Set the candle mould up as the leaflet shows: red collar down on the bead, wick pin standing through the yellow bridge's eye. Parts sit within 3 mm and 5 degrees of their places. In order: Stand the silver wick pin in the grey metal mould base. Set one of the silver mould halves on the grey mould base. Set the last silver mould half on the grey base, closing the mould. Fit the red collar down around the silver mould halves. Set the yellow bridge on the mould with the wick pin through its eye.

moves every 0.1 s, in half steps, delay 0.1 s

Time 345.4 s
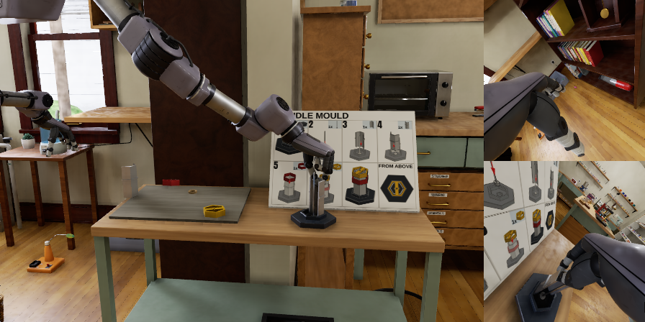C513 R547582531509599495599490489000t515540624i521552626m505545563r488543556l472540551e447500515 L328585657500600500452500412096t515512623i526395624m505394625r484394622l460398603e293516562

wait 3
Rt502505498i500494498
Rt500501500i500499500
Rt500499500i500501500
Rt500499500
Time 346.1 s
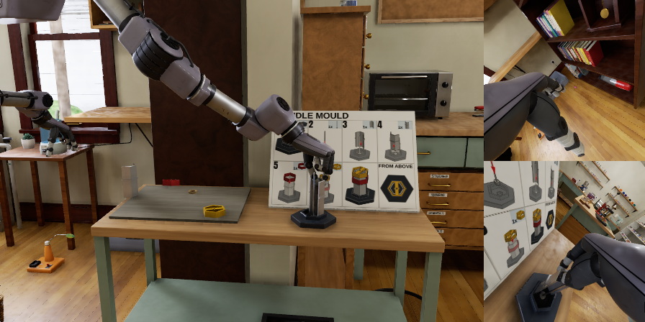C513 R547582531509599495599490489000t515540624i521553626m505545563r488543556l472540551e447500516 L328585657500600500452500412096t515512623i526395624m505394625r484394622l460398603e293516562

Rt500499500i500501500
Rt500499500i500501500
Rt501495500i501505500m500500501
Rt501494500m500499505r500498505l500498504
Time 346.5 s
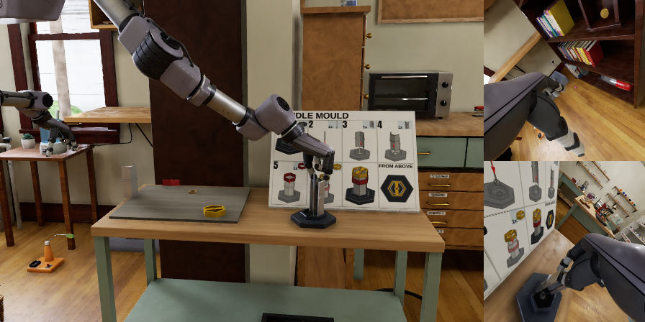C513 R547582531509599495599490489000t514538624i521555626m505545563r488543556l472540551e447500516 L328585657500600500452500412096t515512623i526395624m505394625r484394622l460398603e293516562

Rt501496500m500498507r500499505l500499504
Rm500499507r500499505l500499504
Rm500500506r500499505l500499504
Ri500500499r500499505l500499504
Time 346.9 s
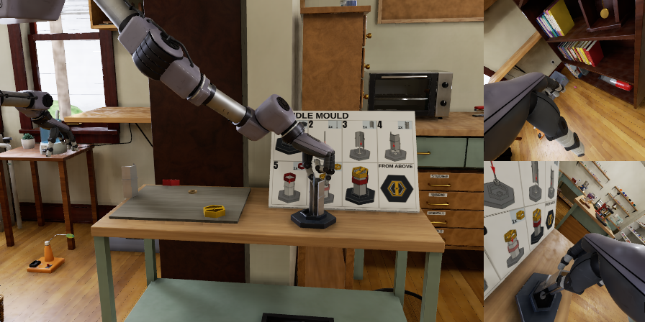C513 R547582531509599495599490489003t515533624i522559626m505543571r488542561l473539555e447500516 L328585657500600500452500412096t515512623i526395624m505394625r484394622l460398603e293516562

R501492498r500499504l500499503
R501478498m500500501l500499502
R500462500m500500501r500499501
R499450502500498500500
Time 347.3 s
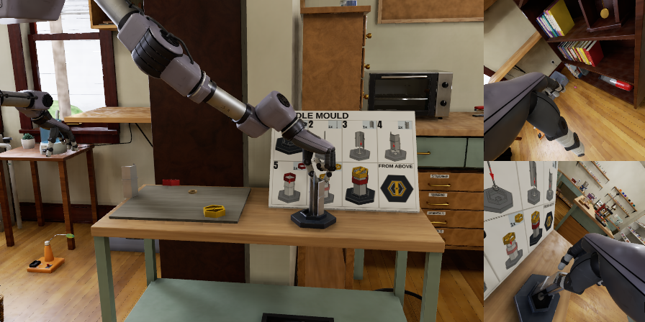C513 R547578531509599495599490489003t515533624i522559625m505543573r489541565l473538559e448498513 L328585657500600500452500412096t515512623i526395624m505394625r484394622l460398603e293516562

R484450521500490500500
R460458553499476502500t500501500
R436470575499462502500
R422474590501454503500
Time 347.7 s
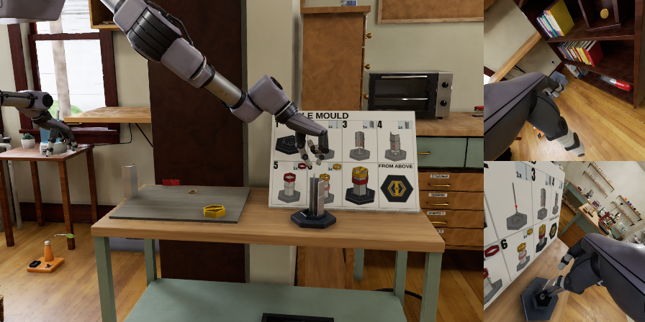C513 R541568538510599495599490502003t515533624i522559625m505543574r489540566l473537559e449489502 L328585657500600500452500412096t515512623i526395624m505394625r484394622l460398603e293516562

R414478592499450504500
R408480588499450504500
R402482587499448504500
R401488578498448503500
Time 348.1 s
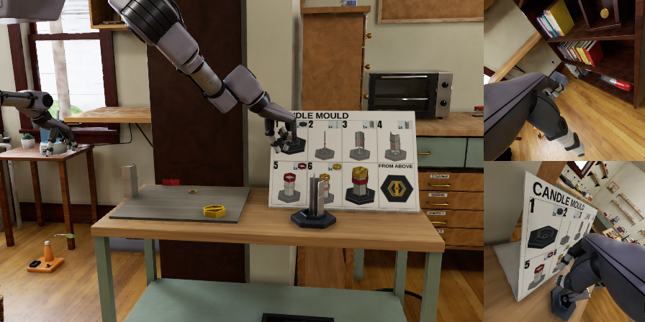C513 R521563558510599498592492538002t515534624i522559625m505543574r489540566l473537559e449480493 L328585657500600500452500412096t515512623i526395624m505394625r484394622l460398603e293516562

R396490575501444503500
R390494569501444503500
R386498561499444504500
R383502555499444504500
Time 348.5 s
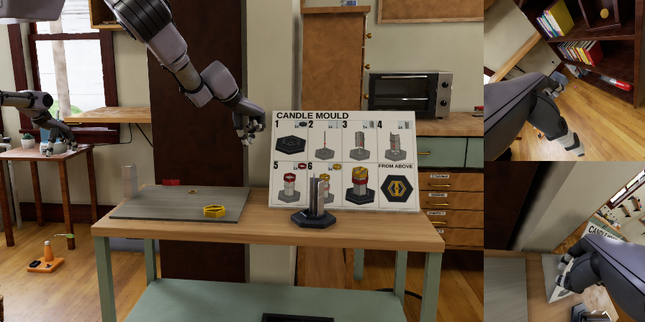C513 R497561573509600500570494572002t515534624i522559625m505543574r489540566l473537559e446479489 L328585657500600500452500412096t515512623i526395624m505394625r484394622l460398603e293516562

R380504548498442503500
R378508540499444502500
R378512532501444503500
R373518526499444504500
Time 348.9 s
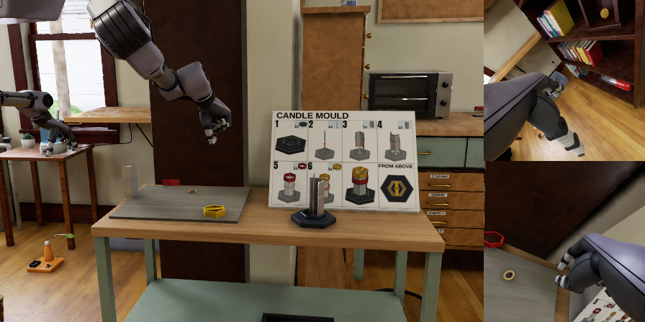C513 R471563583507600502534496594002t515534624i522559625m505543574r489540566l473537559e435487487 L328585657500600500452500412096t515512623i526395624m505394625r484394622l460398603e293516562

R375520519498446503500
R374522513499446504500
R373526507499448504500
R373528500498450503500
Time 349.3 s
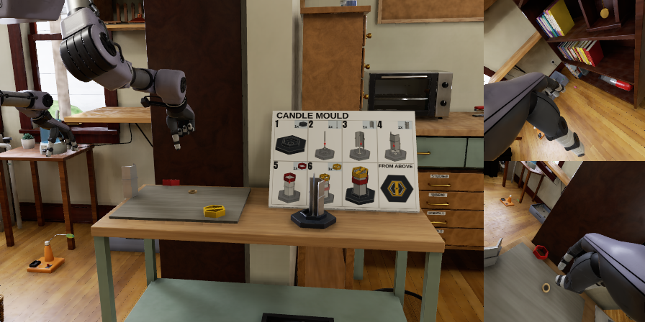C513 R443567586505600503494497600002t515534624i522559625m505543574r489540566l473537559e417498487 L328585657500600500452500412096t515512623i526395624m505394625r484394622l460398603e293516562

R384528498498454503500
R401526495499460504500
R421522493501468503500
R444518494501478503500
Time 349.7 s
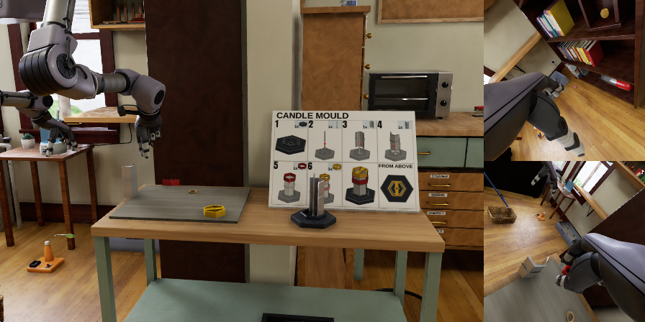C513 R419573584503600503463498593002t515534624i522559625m505543574r489540566l473537559e393506492 L328585657500600500452500412096t515512623i526395624m505394625r484394622l460398603e293516562

R466512497499486502500
R486506500499494502500
hold
hold
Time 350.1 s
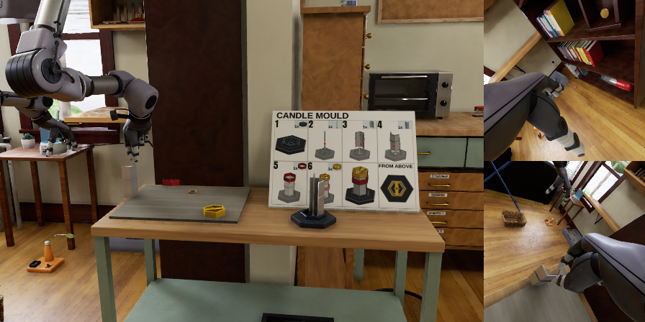C513 R412575584502600503455498589002t515534624i522559625m505543574r489540566l473537559e384508495 L328585657500600500452500412096t515512623i526395624m505394625r484394622l460398603e293516562

hold
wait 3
R502506501497498501500t500497500i500502500
R501516503496494502500
R499524504496496502500t500498500
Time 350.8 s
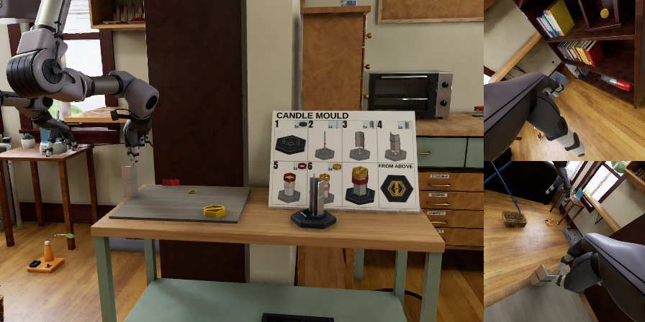C513 R413575584501600502455499589003t515533624i522560625m505543574r489540566l473537559e385508496 L328585657500600500452500412096t515512623i526395624m505394625r484394622l460398603e293516562

R500530500
R500530500
R500524500
R500514500
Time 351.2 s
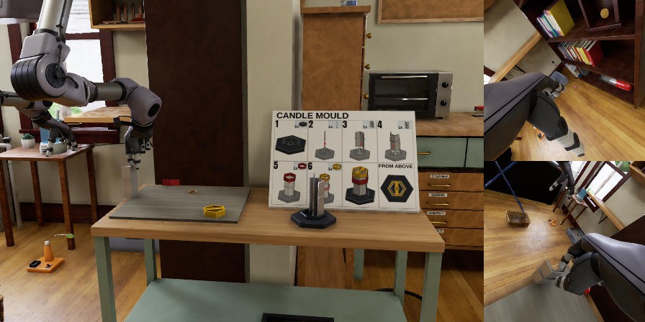C513 R413581584500600500453500588006t515531624i522561625m505543574r489540566l473537559e385511499 L328585657500600500452500412096t515512623i526395624m505394625r484394622l460398603e293516562

hold
hold
hold
Rt500504500i500498500
Rt500506500i500496500
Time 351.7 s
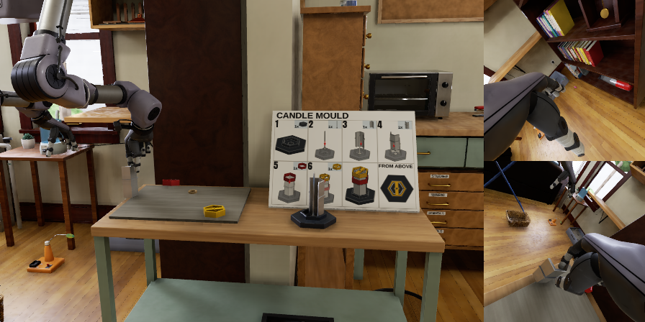C513 R413583584500600500453500588006t515531624i522561625m505543574r489540566l473537559e385511499 L328585657500600500452500412096t515512623i526395624m505394625r484394622l460398603e293516562

hold
Rt500505500i500496500
Rt500505500i500496500
Rt500505500i500496500
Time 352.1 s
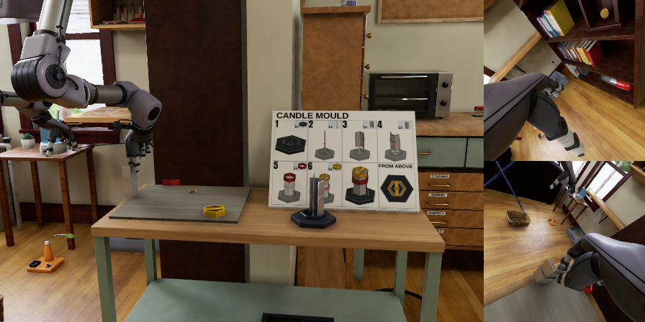C513 R413583584500600500453500588000t515538625i521557625m505543574r489540566l473537559e385511499 L328585657500600500452500412096t515512623i526395624m505394625r484394622l460398603e293516562

Rt500505500i500496500
Rt500503499i500498499
Rt501507497i500494497m500500498r500500499l500500499
Rt501510496i499491496m500500497r500500497l500500497
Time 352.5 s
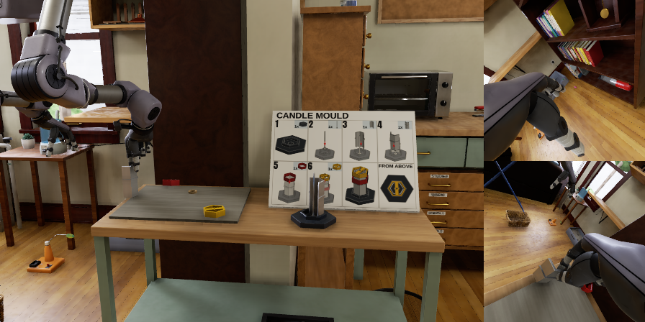C513 R413583584500600500453500588000t515540625i521555626m505543574r489540566l473537559e385511499 L328585657500600500452500412096t515512623i526395624m505394625r484394622l460398603e293516562

Rt501509497m500500497
Rm500500497r500500497
R500494500t502508497m500500497r500500497l500500498
R500486500m500500497l500500498
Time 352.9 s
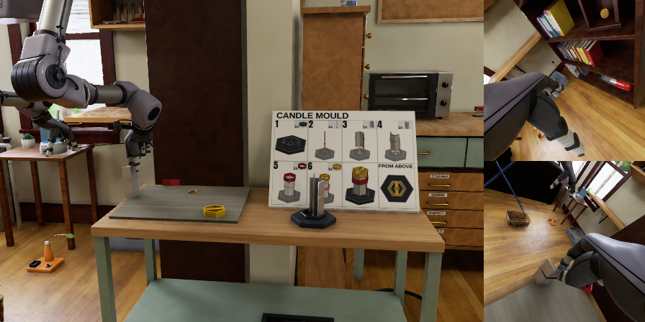C513 R413583584500600500453500588000t514542624i521555625m505543570r489540562l473537557e385511499 L328585657500600500452500412096t515512623i526395624m505394625r484394622l460398603e293516562

R500482500m500500497r500500497l500500498
R500482500m500500497r500501497l500500498
R500482500
R500480500m500500497r500501498l500501498
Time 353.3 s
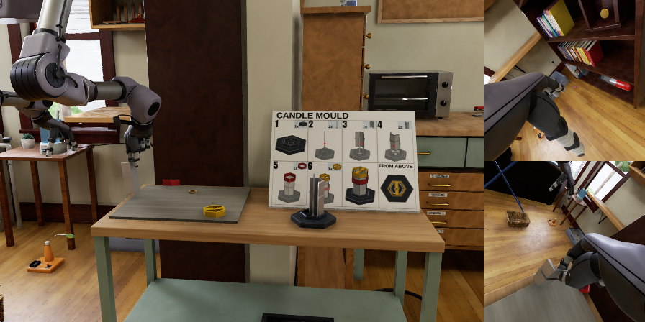C513 R413579584500600500453500588000t514542624i521555625m505543566r489540559l473537554e385510498 L328585657500600500452500412096t515512623i526395624m505394625r484394622l460398603e293516562

R500484500
Rm500501498r500501498
Rt503508498m500501498l500501499
hold
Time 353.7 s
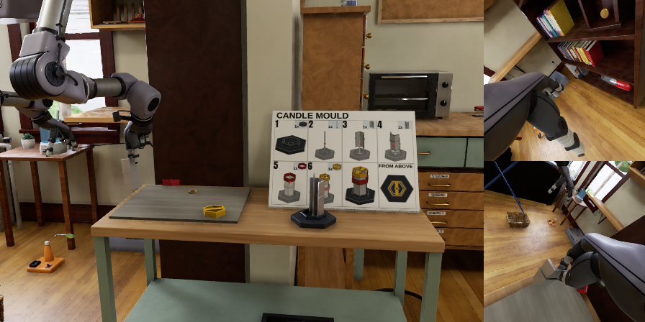C513 R413577584500600500453500588000t514542624i521555625m505544564r488542557l473538552e385510497 L328585657500600500452500412096t515512623i526395624m505394625r484394622l460398603e293516562

hold
hold
R522496503502508501500t502508497r500501500l500501499
R547492502502518501500
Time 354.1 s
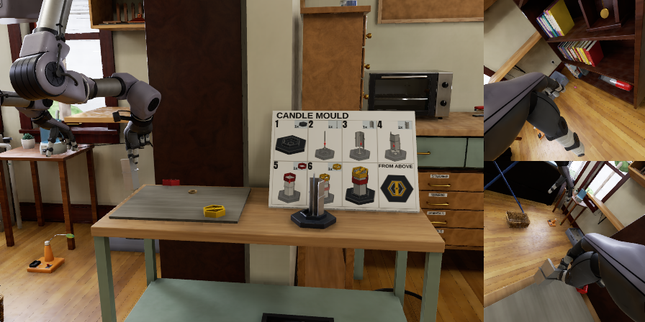C513 R413577584500600501454499589000t515542624i521555625m505544563r488542556l472539552e385510497 L328585657500600500452500412096t515512623i526395624m505394625r484394622l460398603e293516562

R574488501500530500500
R592486503502540501500
R608484499503548499500
R623484492503554499500
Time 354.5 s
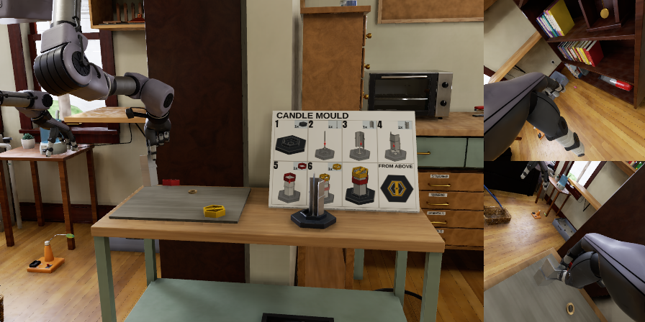C513 R430574585499600501478498597000t515542624i521555625m505544563r488543556l472540551e401506492 L328585657500600500452500412096t515512623i526395624m505394625r484394622l460398603e293516562

R621484486503556499500
R620486481503556499500
R616488473504556498500
R610492467502556497500
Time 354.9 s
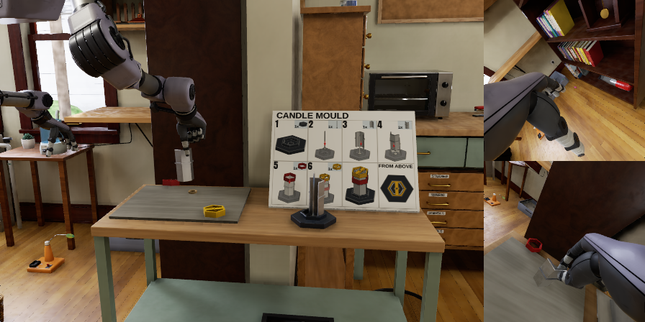C513 R457571582499600503519497598000t515542624i521555625m505544563r488543556l472540551e422496487 L328585657500600500452500412096t515512623i526395624m505394625r484394622l460398603e293516562

R610494460501558498500
R606494455501558498500
R601496449502556497500
R598500442504558498500
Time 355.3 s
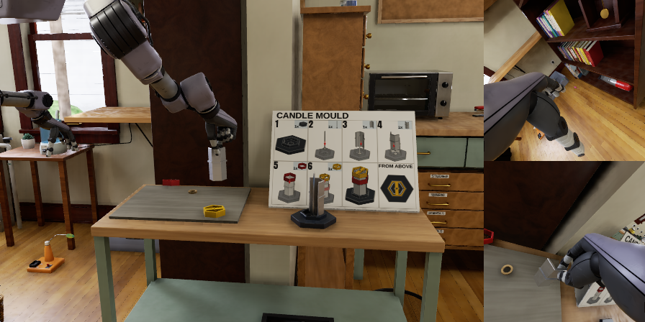C513 R481569574501600505558496581000t515542624i521555625m505545563r488543556l472540551e434486486 L328585657500600500452500412096t515512623i526395624m505394625r484394622l460398603e293516562

R594502433504558498500
R593502427501558498500
R590504421501558498500
R584504416501558498500
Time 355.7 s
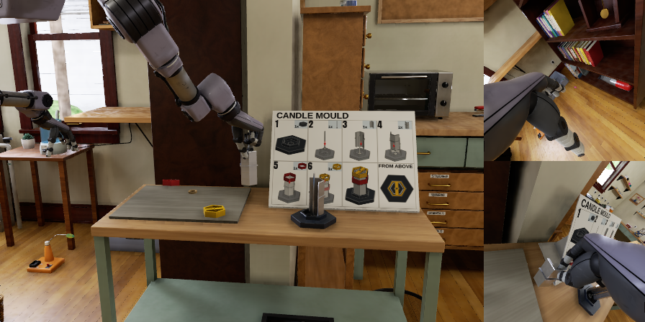C513 R501569559503600506587494549000t515542624i521555625m505544563r488543556l472540551e442479486 L328585657500600500452500412096t515512623i526395624m505394625r484394622l460398603e293516562

R578506410501556498500
R577508405501556498500
R573510400501556498500
R566512400501552498500
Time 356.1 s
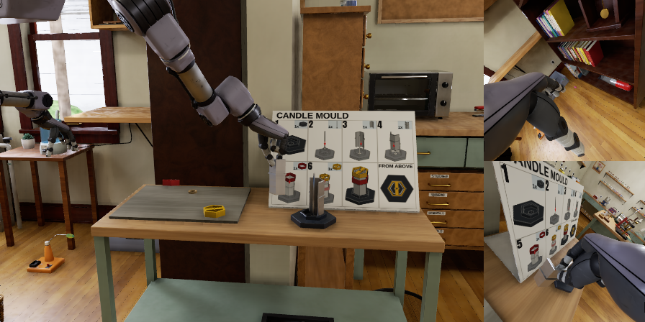C513 R519571540506600506599494509000t515542624i521555625m505545563r488543556l472540551e446475487 L328585657500600500452500412096t515512623i526395624m505394625r484394622l460398603e293516562

R556516415500542500500
R548518438500532500500
R538520468500520500500
R530522491
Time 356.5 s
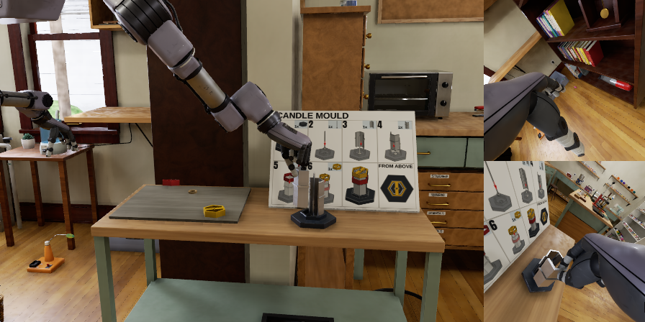C513 R532574524507600506598494480000t515542624i521555625m505544563r488543556l472540551e446480490 L328585657500600500452500412096t515512623i526395624m505394625r484394622l460398603e293516562

R516516501498502499500
hold
hold
hold
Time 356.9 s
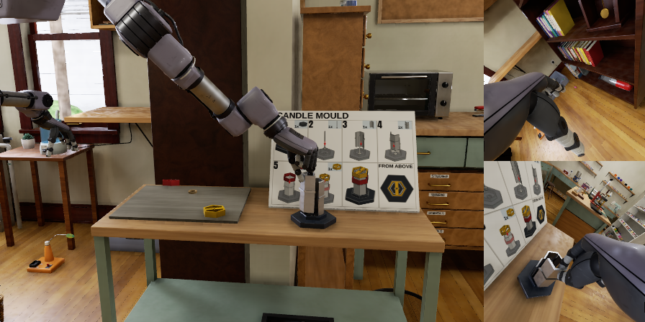C513 R534577524507600505597494478000t515542624i521555625m505544563r488543556l472540551e445486495 L328585657500600500452500412096t515512623i526395624m505394625r484394622l460398603e293516562

hold
hold
hold
R503502502
R506504502501498498500
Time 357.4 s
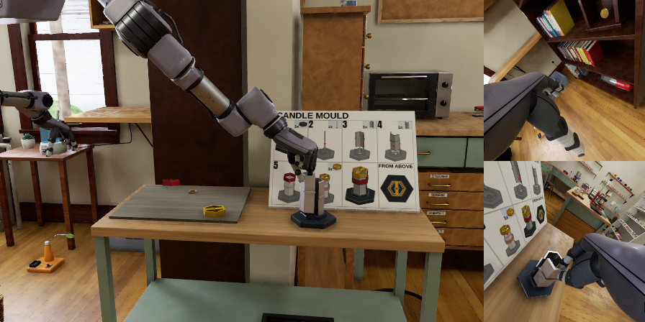C513 R534577524508600505597494478000t515542624i521555625m505544563r488543556l472540551e445486495 L328585657500600500452500412096t515512623i526395624m505394625r484394622l460398603e293516562

R508504503
R509504501t503508497i499490496
R508506503501498498500
R505506503
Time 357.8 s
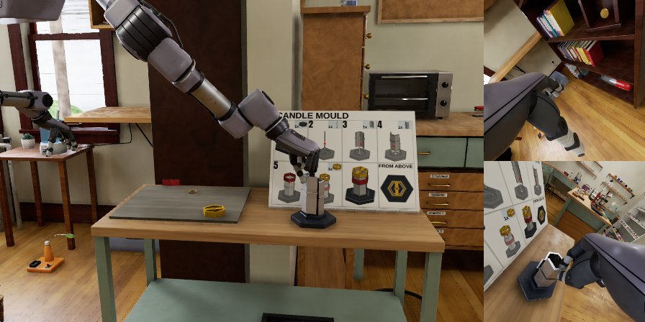C513 R536578524508600505598493479000t515542624i521555625m505544563r488543556l472540551e445489497 L328585657500600500452500412096t515512623i526395624m505394625r484394622l460398603e293516562

hold
hold
R503498499
hold
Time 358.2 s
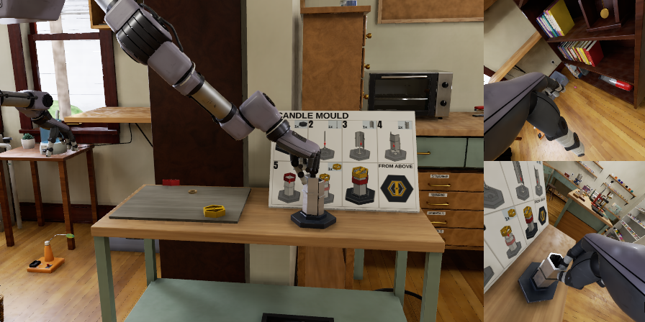C513 R537578525509599506598493480000t515541624i521554625m505544563r488543556l472540551e444490498 L328585657500600500452500412096t515512623i526395624m505394625r484394622l460398603e293516562

hold
hold
R502504501
R502506501500498500500
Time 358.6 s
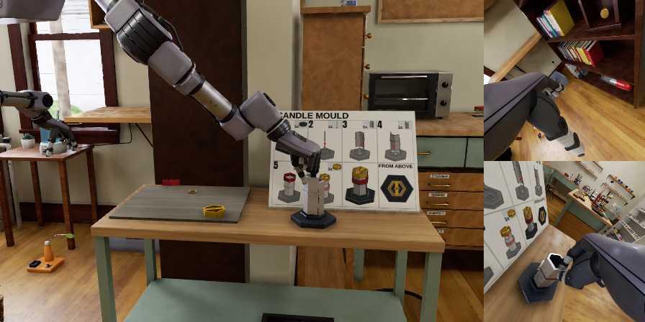C513 R537578525509599506598493480000t515541624i521554625m505544563r488543556l472540551e444490498 L328585657500600500452500412096t515512623i526395624m505394625r484394622l460398603e293516562

R500508500
R498508499501498498500
R498508499501496498500
R498508499501496498500
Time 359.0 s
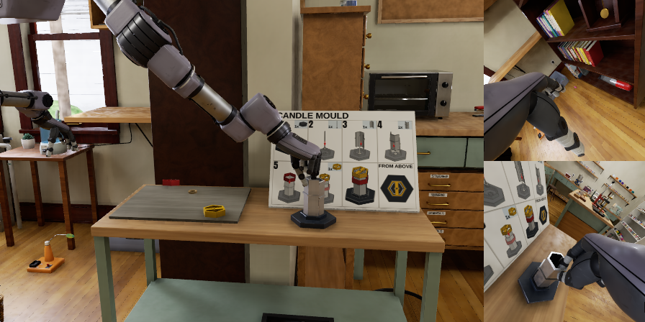C513 R537580525509599506598492481000t515541624i521554625m505544563r488543556l472540551e444492499 L328585657500600500452500412096t515512623i526395624m505394625r484394622l460398603e293516562

R500504500
hold
hold
hold
hold
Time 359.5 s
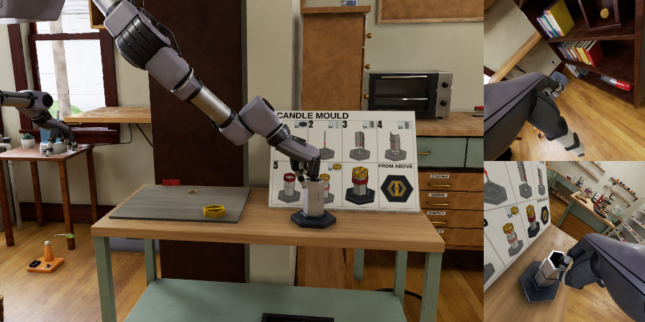C513 R537581525510599507598492483000t515541624i521554625m505544563r488543556l472540551e443493499 L328585657500600500452500412096t515512623i526395624m505394625r484394622l460398603e293516562

Rt501504499i499495498
Rt499500500i500499500
Rt500499500i500501500
hold
Rt501499500i500501500
Ri500501500
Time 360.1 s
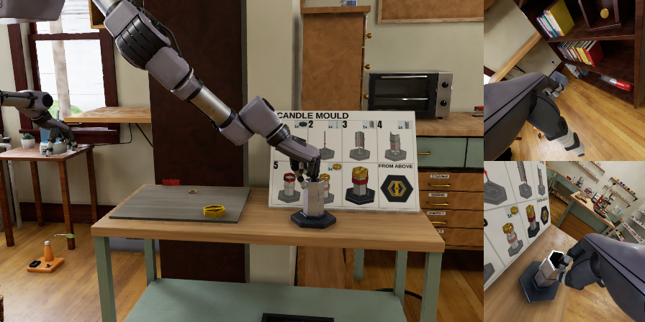C513 R537581525510599507598492483000t514539624i521556625m505544563r488543556l472540551e443493499 L328585657500600500452500412096t515512623i526395624m505394625r484394622l460398603e293516562

Rt500497500i500503500
hold
R500502500m500500501
Rt500497500m500499505r500498505l500499504
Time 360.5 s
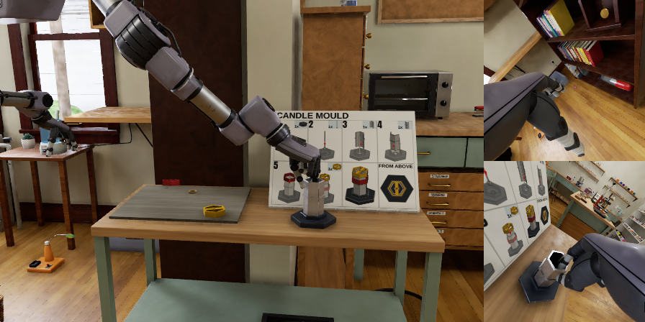C513 R537581525510599507598492483000t515537624i521558625m505544563r488543556l472540551e443493499 L328585657500600500452500412096t515512623i526395624m505394625r484394622l460398603e293516562

R500494500m500499506r500499505
R500480500m500500507r500499505l500499505
R501464498m500500506r500499505l500499504
R500454500m500500505r500499505l500499504
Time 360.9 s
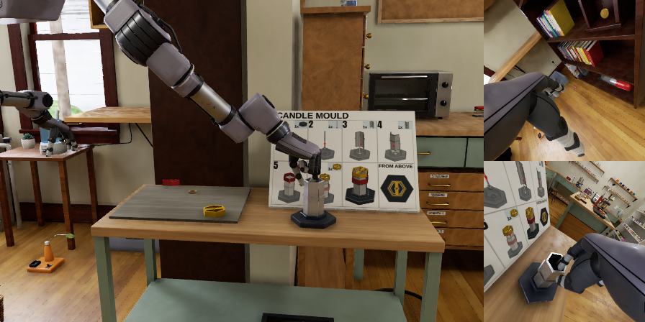C513 R537578525510599507598491483002t515534624i521559625m505544570r488541561l473539555e444491498 L328585657500600500452500412096t515512623i526395624m505394625r484394622l460398603e293516562

R490458519499494502500r500499504l500499503
R473474549499484504500m500500502
R454488577500476507500
R444500592499470509500
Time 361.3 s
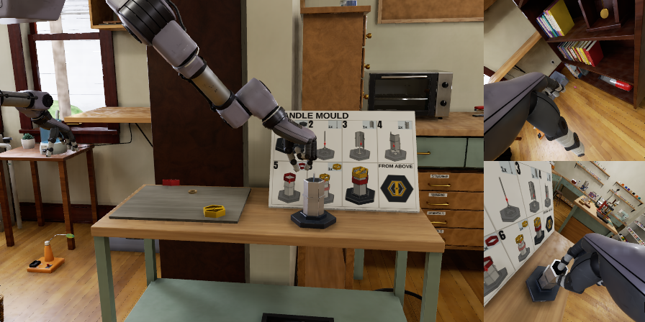C513 R533571532508599507599493491002t515535624i521559625m505543574r489540566l473538559e447480492 L328585657500600500452500412096t515512623i526395624m505394625r484394622l460398603e293516562

R437506600497466508500
R432510599499466509500
R428512599499466509500
R428514594499466509500
